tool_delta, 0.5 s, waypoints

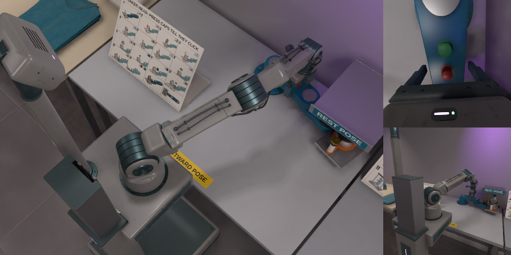R 371 1455 927, 0 100 -1, 78 0 62, 104. Base. Camera 1555, -2 89 46, 100 3 0

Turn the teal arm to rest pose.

R500501451500500501500 B500500500
